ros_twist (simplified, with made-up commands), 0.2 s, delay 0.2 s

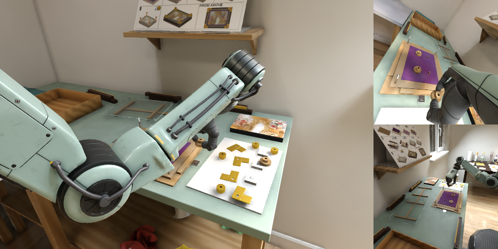R 595 -86 57, 0 -1 -100, 44 90 -1, 14, tips 23 33 129, 23 78 130, 8 54 76, -13 52 67. Base. Camera 104 -343 411, 76 47 -46, 51 -86 -3

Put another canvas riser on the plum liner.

twist: {linear: {x: 0.004, y: 0.216, z: -0.034}, angular: {x: 0.00, y: 0.00, z: 0.00}}
gripper: {position: 0.000}
thumb: {thumb_x: 0.000, thumb_y: 0.000, thumb_z: 0.000}
index: {index_x: 0.000, index_y: 0.000, index_z: 0.000}
middle: {middle_x: 0.000, middle_y: 0.000, middle_z: 0.000}
ring: {ring_x: 0.000, ring_y: 0.000, ring_z: 0.000}
cmd_vel: {linear: {x: 0.000, y: 0.000}, angular: {z: 0.00}}
